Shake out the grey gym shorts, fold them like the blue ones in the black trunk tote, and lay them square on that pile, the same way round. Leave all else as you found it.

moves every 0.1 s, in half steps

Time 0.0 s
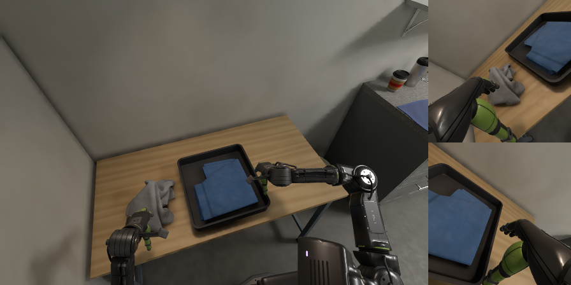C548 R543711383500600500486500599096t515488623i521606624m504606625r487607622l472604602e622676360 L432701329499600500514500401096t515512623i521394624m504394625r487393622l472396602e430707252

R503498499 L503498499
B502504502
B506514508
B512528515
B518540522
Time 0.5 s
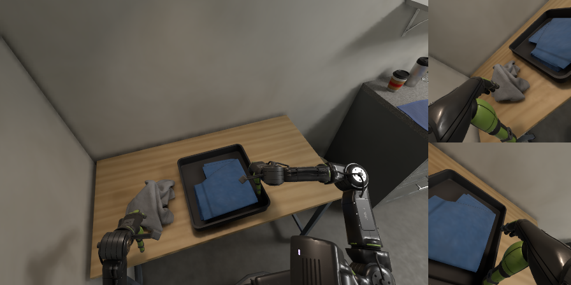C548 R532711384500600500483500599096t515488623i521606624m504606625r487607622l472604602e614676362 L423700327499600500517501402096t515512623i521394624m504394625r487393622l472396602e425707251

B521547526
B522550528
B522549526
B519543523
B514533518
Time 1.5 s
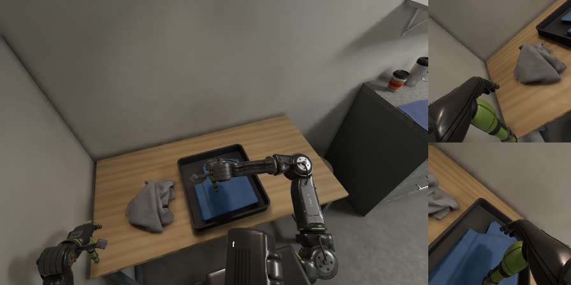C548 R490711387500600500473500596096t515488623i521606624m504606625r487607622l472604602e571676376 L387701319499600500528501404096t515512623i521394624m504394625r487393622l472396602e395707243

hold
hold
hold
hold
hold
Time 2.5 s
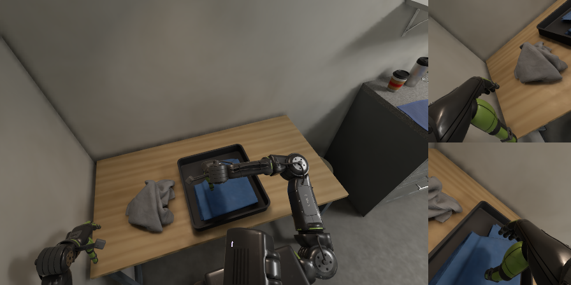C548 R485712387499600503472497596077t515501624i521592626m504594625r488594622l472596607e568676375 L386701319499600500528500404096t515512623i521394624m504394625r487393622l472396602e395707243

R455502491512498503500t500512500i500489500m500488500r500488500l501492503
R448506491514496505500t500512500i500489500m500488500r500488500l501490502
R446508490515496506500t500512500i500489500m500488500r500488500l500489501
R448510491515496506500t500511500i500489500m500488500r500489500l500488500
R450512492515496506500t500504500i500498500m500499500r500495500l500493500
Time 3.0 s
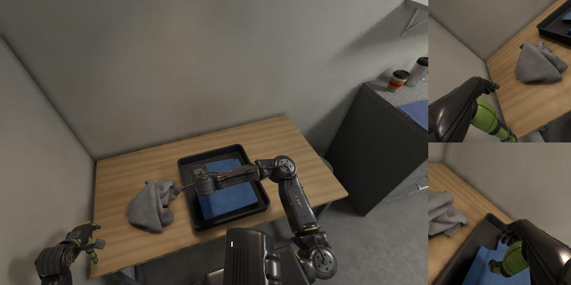C548 R470714385495599516469483594042t515518624i521575626m504575625r488576622l473579609e556677373 L386701319499600500528500404096t515512623i521394624m504394625r487393622l472396602e395707243

R451514493515496506500t501519496i500490498m500495498r500496500l500494500e457500488
R454516493515498506500t500500499i500498500m500499500
R456514494515498506500t501513497i500490498m500493499
R457518495514496505500t499494502i500502501m500499501
R459520496513496506500
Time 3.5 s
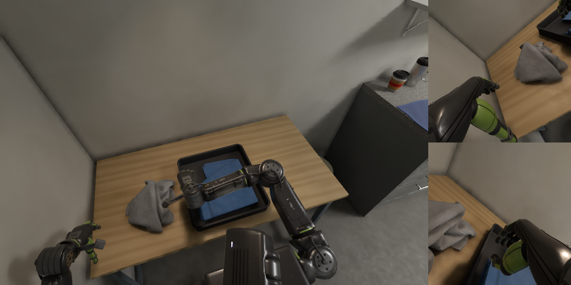C548 R457719384490595529467469589029t515526623i521569625m504572625r488573622l473575609e545678370 L386701319499600500528500404096t515512623i521394624m504394625r487393622l472396602e395707243

R461522497513498506500
R462528499513500506500
R462534499513500506500e458544491
R464538500513498506500e463558494
R466542501512498503500e466570494
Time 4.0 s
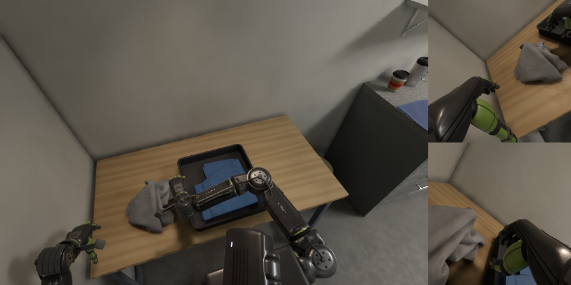C548 R446728384485591540468457585036t515522625i521572626m504573625r488573622l473575609e535687368 L386701319499600500528500404096t515512623i521394624m504394625r487393622l472396602e395707243

R467544502512500503500e468574490
R473540501511500505500e473568489
R480532501509498504500e480552491
R490520500e488530492
R496512499503500502500
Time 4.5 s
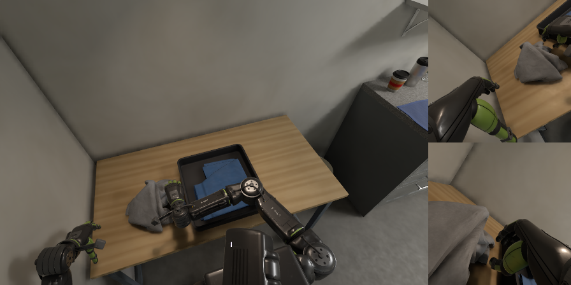C548 R440737385483587546469451581036t515522625i521572626m504573625r488573622l473575609e530703366 L386701319499600500528500404096t515512623i521394624m504394625r487393622l472396602e395707243

R498504499
R500502500
hold
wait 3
R504496501
R506496499
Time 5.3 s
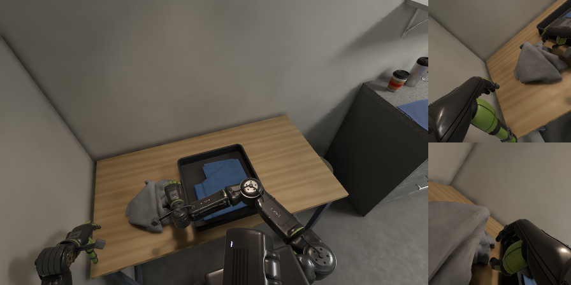C548 R439737385482586547469450581036t515522625i521572626m504573625r488573622l473575609e529703366 L386701319499600500528500404096t515512623i521394624m504394625r487393622l472396602e395707243

hold
hold
hold
R502502501
R501508503e493522496
R498516503e498528496
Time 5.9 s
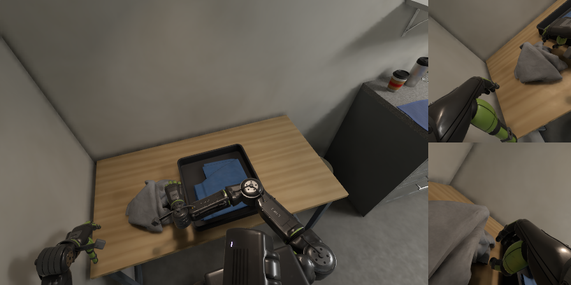C548 R439738385482586547469450581036t515522625i521572626m504573625r488573622l473575609e530705366 L386701319499600500528500404096t515512623i521394624m504394625r487393622l472396602e395707243

R498522503e496526495
R498524503e495524494
R499524504
R499526504
R498524506e497526493
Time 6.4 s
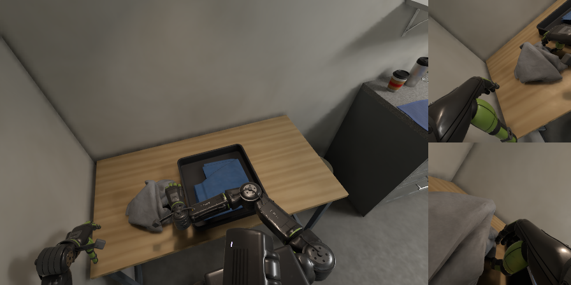C548 R438745387482586547469450581036t515522625i521572626m504573625r488573622l473575609e529711365 L386701319499600500528500404096t515512623i521394624m504394625r487393622l472396602e395707243

R498518503e496528492
R501512503e499522494
hold
R502502501t501499500
Rt501498500
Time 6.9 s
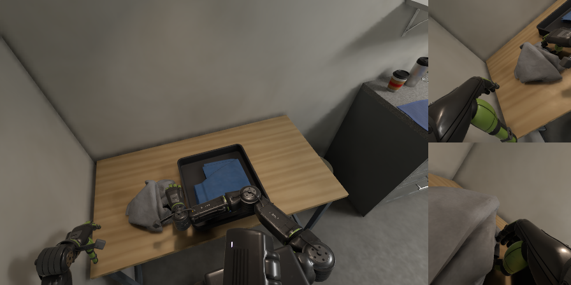C548 R438748387482586547469450581035t515523624i521572626m504573625r488573622l473575609e529715364 L386701319499600500528500404096t515512623i521394624m504394625r487393622l472396602e395707243

hold
Rt501504500i500494500m500495500r500495500l500495500
R501502503t500504500
R501504506t500504500i500494500m500495500r500495500l500495500
R501502506t500504500i500494500m500495500r500495500l500495500
R500502507i500494500m500495500r500495500l500495500
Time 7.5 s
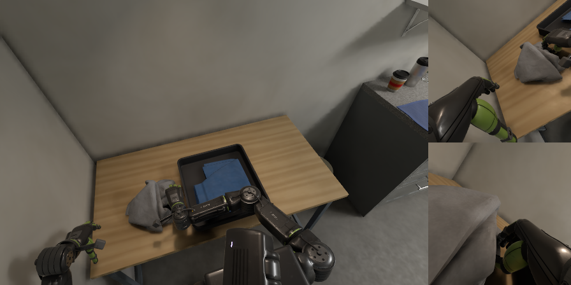C548 R437749388482586547469450581022t515528624i521564626m504566625r488566622l472568609e529716364 L386701319499600500528500404096t515512623i521394624m504394625r487393622l472396602e395707243

R500502507t500503500i500493500m500495500r500495500l500495500
R500502507t500503501i500493500m500495500r500495500l500495500
R500502507i500493500m500495500r500495500l500495500
R500504507498500499500t500503500i500493499m500495500r500495500l500495500
R501504506t499505500i500493499m500495500r500494500l500495500
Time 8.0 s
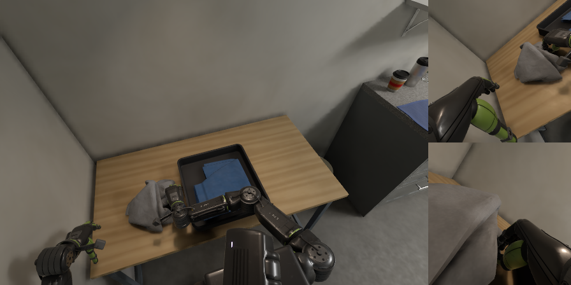C548 R437749390482587546469451581007t516534624i521554626m504558626r488558622l472560609e529716364 L386701319499600500528500404096t515512623i521394624m504394625r487393622l472396602e395707243

R500504507t499505500i500494499m500495500r500494500l500495500
R500504507i500495499m500495500r500494500l500495500
R498504506t500504500i500495499m500494500r500494500l500495500
Rt500505500m500494500r500494500l500495500
Rt500502500m500494500l500495500
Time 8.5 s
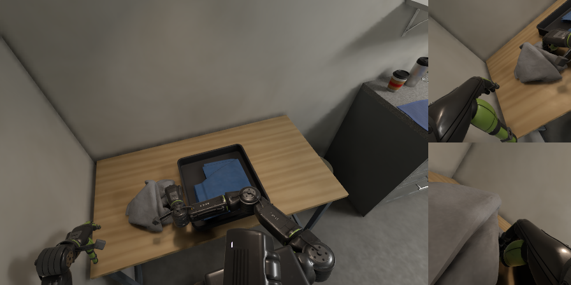C548 R436750391482587546469450581000t515539625i522551626m504551626r487549622l472553609e528716363 L386701319499600500528500404096t515512623i521394624m504394625r487393622l472396602e395707243

Rt501510497i499493498m500496498l501495500
Rt503528488i498483493m501492495
Rt506542476i496475487m501488492
Rt507544472i497473485m501487492r500499500
hold
hold
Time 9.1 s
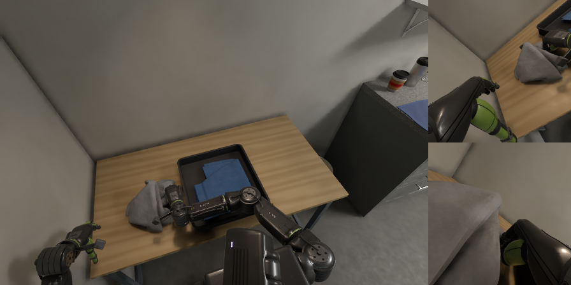C548 R436750391483587546469451581000t515542624i521550626m505550626r488547622l473548609e529716363 L386701319499600500528500404096t515512623i521394624m504394625r487393622l472396602e395707243

hold
hold
R503494499
R506486499
R507478497
R508472496
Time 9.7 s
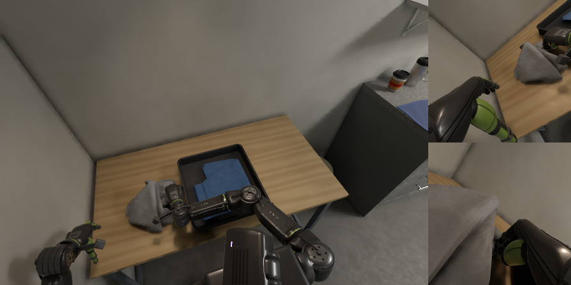C548 R437748391483587546469451581000t515543624i522550626m505550626r488547622l473548609e529715364 L386701319499600500528500404096t515512623i521394624m504394625r487393622l472396602e395707243

R508470496501502503500
R508470498
R507470497
R508472496
R506478495
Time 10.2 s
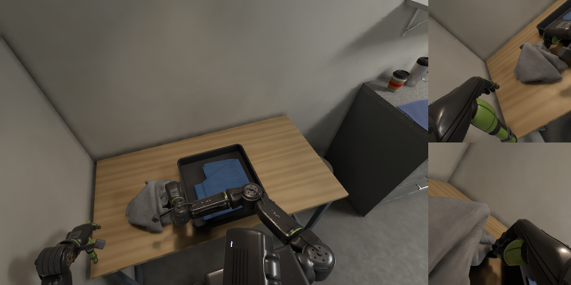C548 R438741390482587547470450581000t515543624i522550626m505550626r488547622l473548609e530712365 L386701319499600500528500404096t515512623i521394624m504394625r487393622l472396602e395707243

R504482498
hold
R503494499
hold
R503498499
hold
R503498499
R503496499e496488499
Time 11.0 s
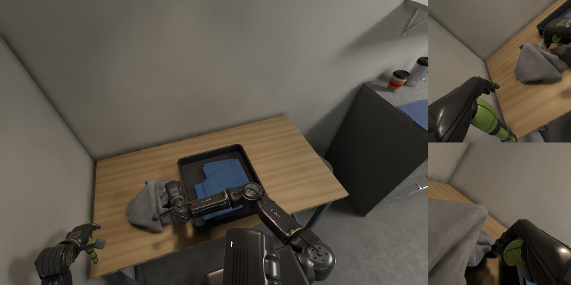C548 R439738390482587547470450581000t515543624i522550626m505550626r488547622l473548609e530712365 L386701319499600500528500404096t515512623i521394624m504394625r487393622l472396602e395707243

R503492499e496486499
R503486499500498500500e500496500
R502482497e500494500
R502478497500498500500
R501474496
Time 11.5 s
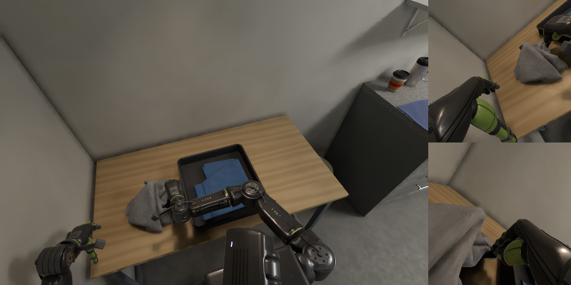C548 R439736389482587546469450581000t515543624i522550626m505550626r488547622l473548609e530709366 L386701319499600500528500404096t515512623i521394624m504394625r487393622l472396602e395707243

R499470497502496501500
R498470496
R498468496500496500500e496468499
R497468493e496458499
R499468494500496500500e498466499
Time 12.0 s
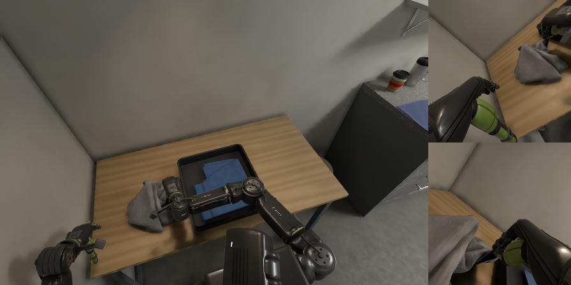C548 R438728388480586546467450580000t515543624i522550626m505550626r488547622l473548609e530702366 L386701319499600500528500404096t515512623i521394624m504394625r487393622l472396602e395707243

R496470495500496500500e495480497
R495472497500496500500e492476494
R495472494500496500500e496470495
R495470494500496500500e495472494
R492470494500496500500e491472492
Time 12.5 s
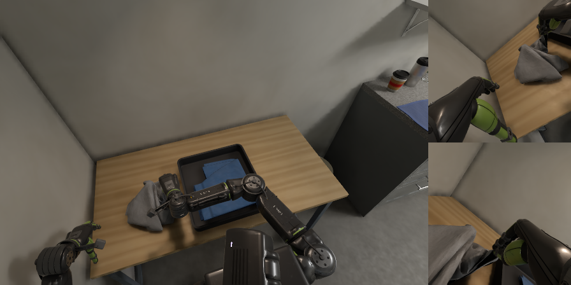C548 R436720387479587545463450578000t515543624i522550626m505550626r488547622l473548609e530695366 L386701319499600500528500404096t515512623i521394624m504394625r487393622l472396602e395707243

R492472494500494500500
R490472493
R489472495500496500500e491476489
R487474494502494501500e487464487
R487474494e492470487
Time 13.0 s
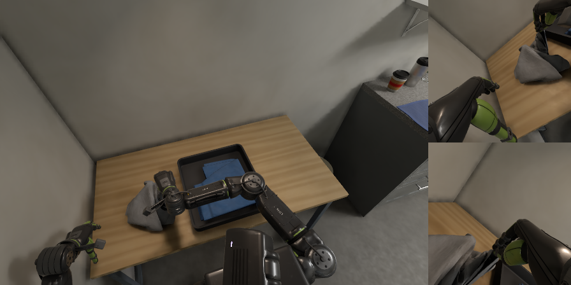C548 R432713386477586545460450577000t515543624i522550626m505550626r488547622l473548609e528688364 L386701319499600500528500404096t515512623i521394624m504394625r487393622l472396602e395707243

R487474491500496500500
R486476493500496500500
R486476493500496500500
R487480494499496502500
R492484494500496500500e491484489
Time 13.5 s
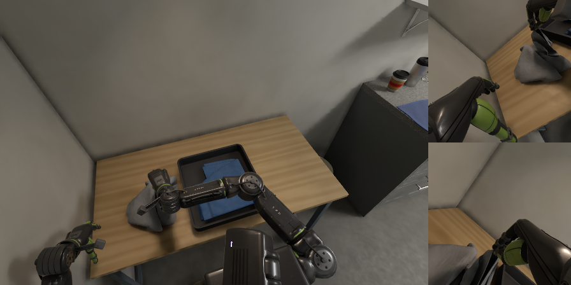C548 R428707384475587544457450575000t515543624i522550626m505550626r488547622l473548609e526685361 L386701319499600500528500404096t515512623i521394624m504394625r487393622l472396602e395707243

R495490497e492478487
R498492499e495482489
hold
hold
hold
hold
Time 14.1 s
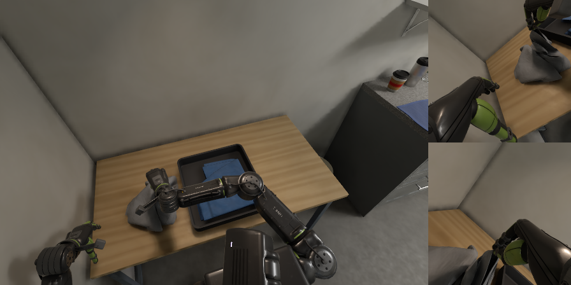C548 R427706383475586544457450575000t515543624i522550626m505550626r488547622l473548609e525681359 L386701319499600500528500404096t515512623i521394624m504394625r487393622l472396602e395707243

R501496498 L503496499
R501488498e495490497 L503488499e501492498
R503476499e497478498 L503476499e501480498
R503466499e497468498 L503466499e502468497
R503458499e497460498 L503458499e502460497
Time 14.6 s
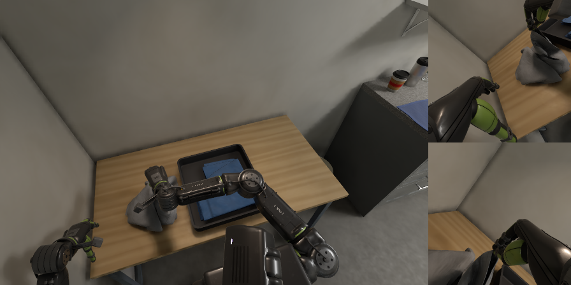C548 R426701383475586544457450575000t515543624i522550626m505550626r488547622l473548609e525677359 L386696319499600500528500404096t515512623i521394624m504394625r487393622l472396602e395703243

R503448499e498452496 L503448499e500454500
R503440499e496450495 L503442499e498452506
R503442499e496452495 L503444499e498452503
R503452499e495456497 L503452499e500456500
R503458499e497458498 L501456498e501458498
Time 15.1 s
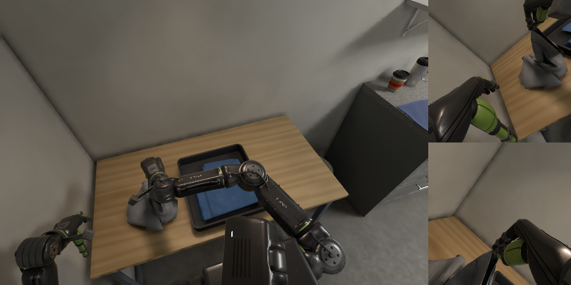C548 R426687383475586544457450575000t515543624i522550626m505550626r488547622l473548609e525664359 L386682319499600500528500404096t515512623i521394624m504394625r487393622l472396602e394689244

R503456499e497458498 L501456498e502458497
R504450498e497456498 L503452499e501456498
R504450498e497456498 L503452499e500456500
R503454499e495456497 L503452499e501456498
R503452499e495454497 L503452499e501456498
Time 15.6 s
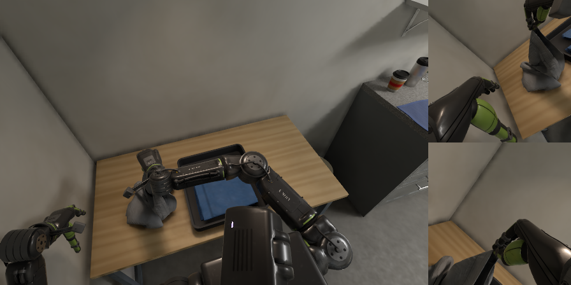C548 R426674384475587544457450575000t515543624i522550626m505550626r488547622l473548609e525652359 L385670319499600500528500404096t515512623i521394624m504394625r487393622l472396602e394677244

R504450498e496454495 L504450498e501456498
R504456498e495460497 L504458498e501462498
R504456498e495460497 L504456498e501462498
R502456497e495458497 L503456499e501460498
R504454498e495456497 L503454499e501458498
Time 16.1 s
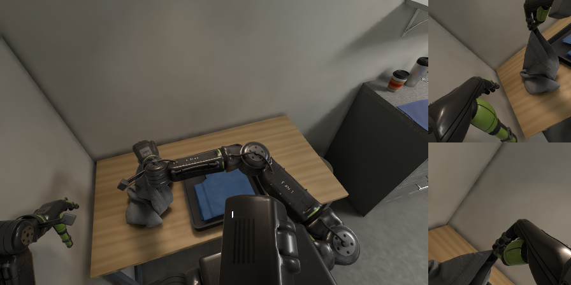C548 R426663383475587544457450575000t515543624i522550626m505550626r488547622l473548609e525640359 L386658319499600500528500404096t515512623i521394624m504394625r487393622l472396602e394665244

R504456498e497458498 L504456498e501458496
R504462498e497460498 L504462498e503464492
R504474498e497470498 L504476498e503474492
R504484498 L502486497
L502494497
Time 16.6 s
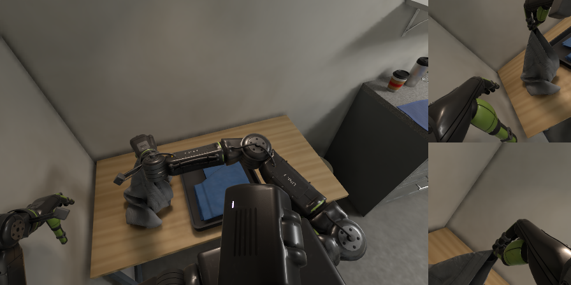C548 R426656384476587544457450575000t515543624i522550626m505550626r488547622l473548609e525631359 L385652319499600500528500404096t515512623i521394624m504394625r487393622l472396602e395657243

hold
hold
hold
hold
hold
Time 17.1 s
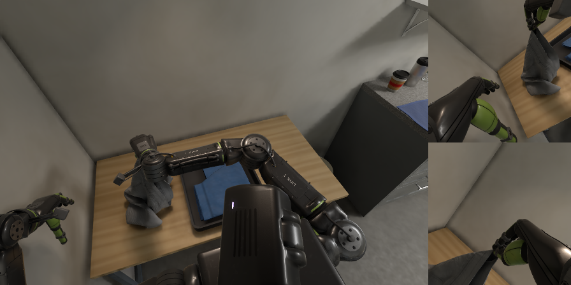C548 R426656383475587544457450575000t515543624i522550626m505550626r488547622l473548609e525631359 L385651319499600500528500404096t515512623i521394624m504394625r487393622l472396602e395657243

hold
hold
hold
hold
hold
hold
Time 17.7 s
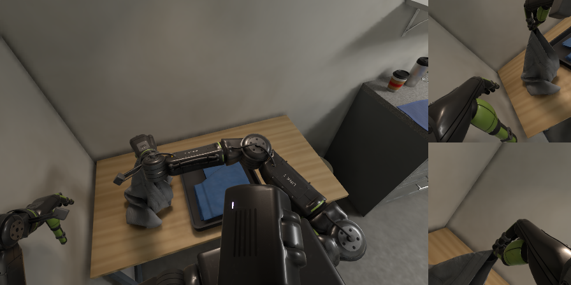C548 R426656383475587544457450575000t515543624i522550626m505550626r488547622l473548609e525631359 L385651319499600500528500404096t515512623i521394624m504394625r487393622l472396602e395657243

hold
R504494498
R504490498502498501500
R505484496503498502500
R507478497504498505500
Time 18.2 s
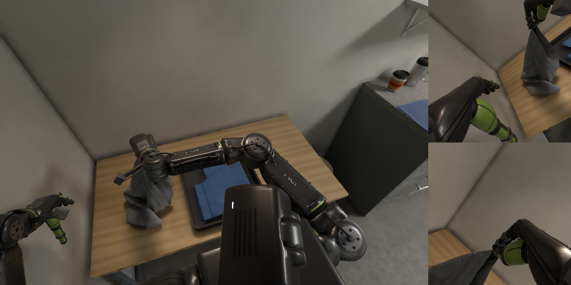C548 R426654383474586545456448574000t515543624i522550626m505550626r488547622l473548609e526631359 L385651319499600500528500404096t515512623i521394624m504394625r487393622l472396602e395657243

R508470496504496505500
R508466496507496504500
R509462494508496506500
R509458494510496507500
R511454495509494508500e507478500
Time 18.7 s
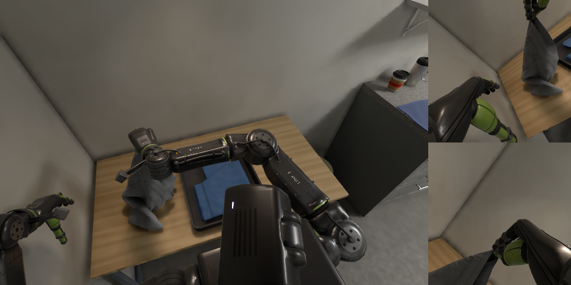C548 R428645383468581549457441568000t515543624i522550626m505550626r488547622l473548609e529628361 L385651319499600500528500404096t515512623i521394624m504394625r487393622l472396602e395657243

R509456494507494507500e512468496
R511456495508496506500e513462492
R511456495510496507500e512470493
R509456494510494507500e514478497
R509458494508494506500
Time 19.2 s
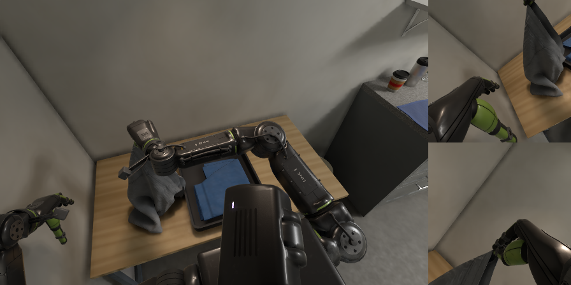C548 R429634382461575554457433561000t515543624i522550626m505550626r488547622l473548609e533619360 L385651319499600500528500404096t515512623i521394624m504394625r487393622l472396602e395657243

R511456495507496507500
R511456495509496508500
R509456494510494507500
R509456494510494507500
R509456494509494508500e509482497
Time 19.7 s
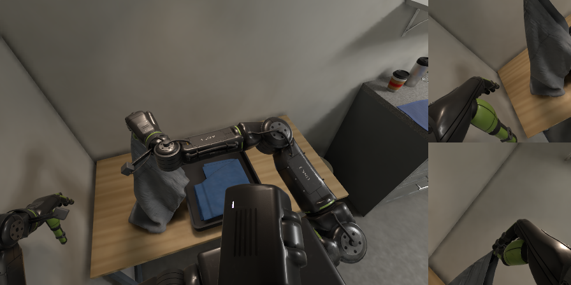C548 R430623381453567557459426554000t515543624i522550626m505550626r488547622l473548609e537616361 L385651319499600500528500404096t515512623i521394624m504394625r487393622l472396602e395657243

R509456497509496508500e511472491
R509456497508496506500e513466485
R509458494508494506500e512474489
R511456495510494507500e511484495
R511456495509496508500e509490497
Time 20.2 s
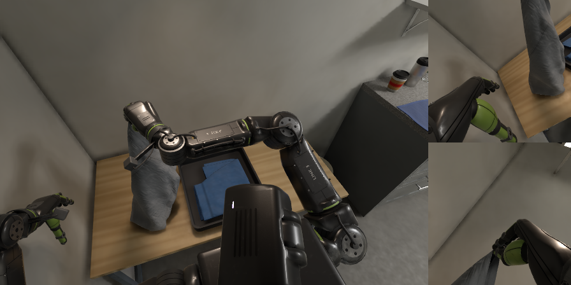C548 R432611381447559560462420545000t515543624i522550626m505550626r488547622l473548609e542609359 L385651319499600500528500404096t515512623i521394624m504394625r487393622l472396602e395657243

R511458495509496508500e507492497
R511458495508494506500e507492497
R509460494508494506500e507492497
R508464496507496507500e504492498
R508470496505498506500
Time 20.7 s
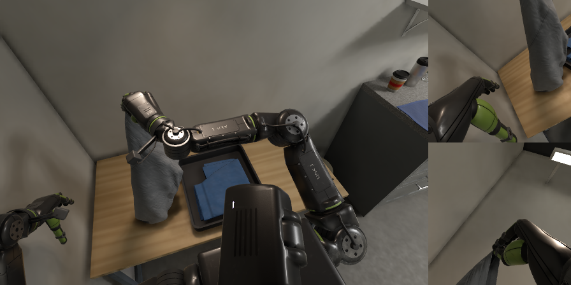C548 R433602380442553562465415539000t515543624i522550626m505550626r488547622l473548609e545607359 L386651319499600500528500404096t515512623i521394624m504394625r487393622l472396602e395657243

R508476496505498503500
R505484496503498502500
R504488498503498502500
hold
R506496499
